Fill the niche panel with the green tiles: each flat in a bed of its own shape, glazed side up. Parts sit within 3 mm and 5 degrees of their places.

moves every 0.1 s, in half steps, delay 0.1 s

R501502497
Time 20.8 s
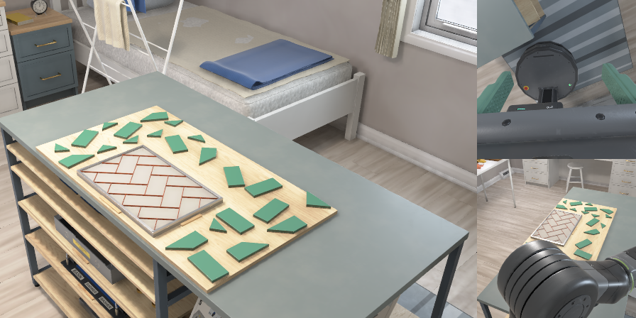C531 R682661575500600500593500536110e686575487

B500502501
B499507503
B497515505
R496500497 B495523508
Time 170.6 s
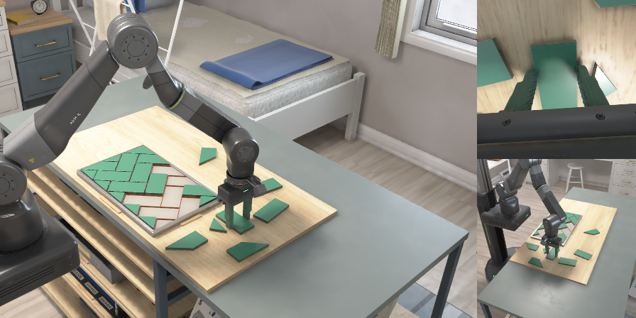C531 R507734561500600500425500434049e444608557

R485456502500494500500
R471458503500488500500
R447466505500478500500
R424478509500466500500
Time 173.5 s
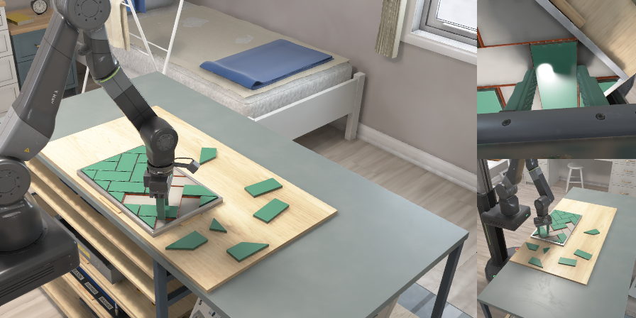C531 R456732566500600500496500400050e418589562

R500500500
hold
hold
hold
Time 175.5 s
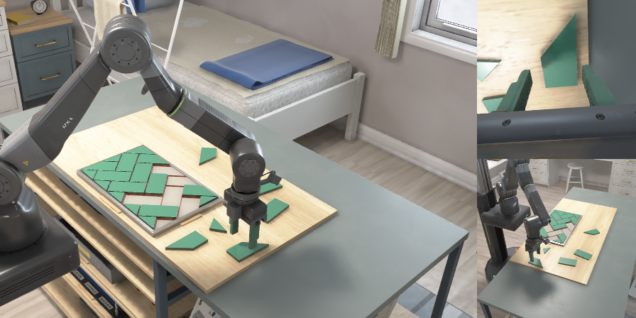C531 R511728533500600500565501424061e445605541

hold
R498498501
R498500501
R498514501
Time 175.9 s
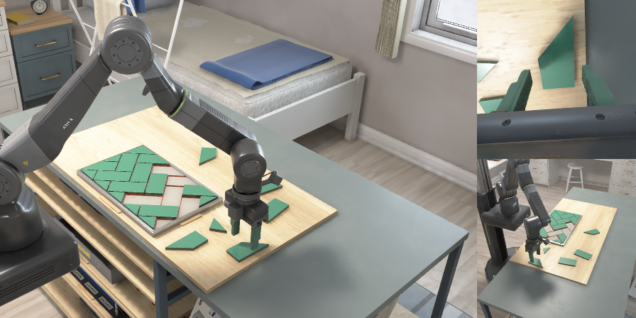C531 R511728533500600500565500424061e445605541

R497528499
R497532499
R497524499
R498512501
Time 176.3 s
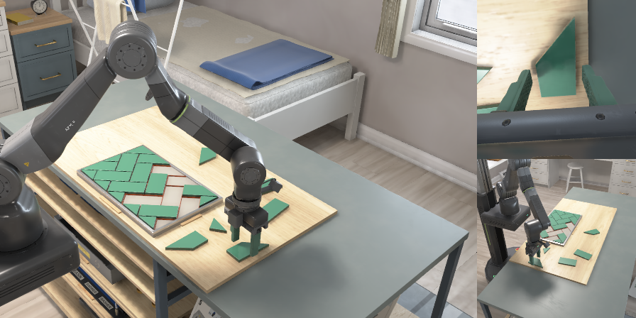C531 R511734533500600500564500424061e448608541

R498506501
hold
hold
R497498499500500500483
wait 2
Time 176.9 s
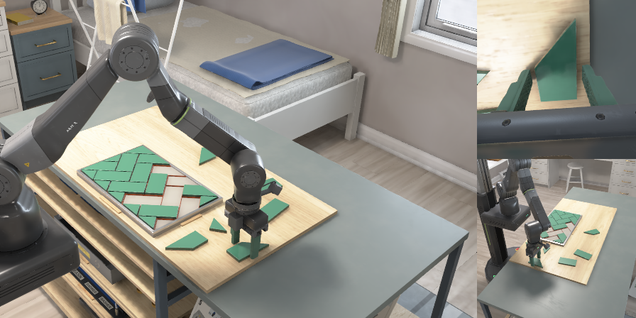C531 R511735533500600500564500424061e448609542

hold
hold
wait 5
R496496500
hold
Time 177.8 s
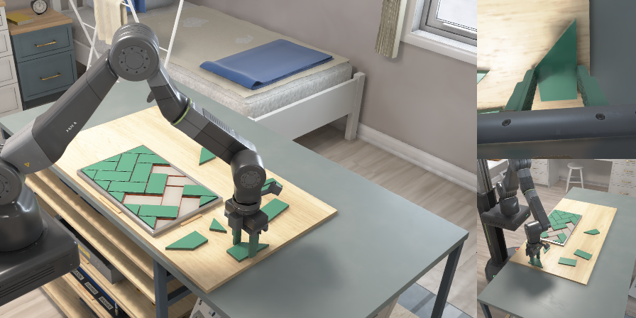C531 R511735533500600500564500424049e448609542

hold
hold
R498480501
R497464502
R491456512500504500500
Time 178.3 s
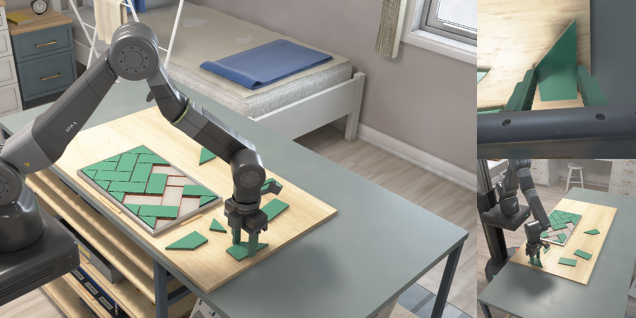C531 R511733533500600500564500424049e446606541

R481458527500508500500
R465468552500514500500
R449478576500520500500
R436488597500528500500
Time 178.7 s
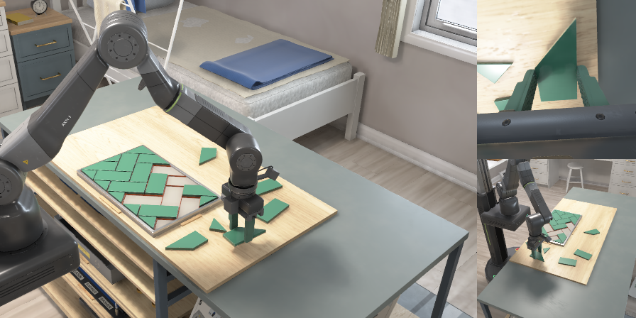C531 R506725541500600500558500419049e439600547

R428494608500532500500
R425498615500532500500
R425498615500532500500
R424498613501534502500
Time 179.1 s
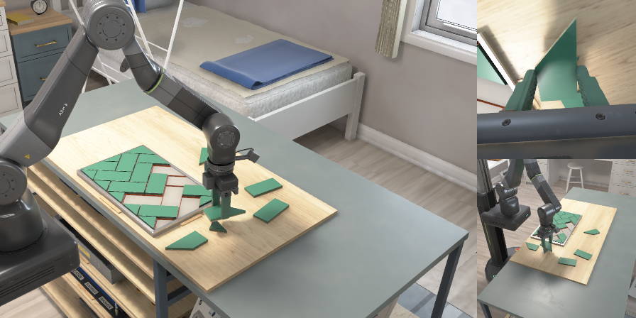C531 R493724561500600500541499409049e432596556

R425498615503534501500
R425500615503534501500
R426502612500532500500
R433506601500530500500
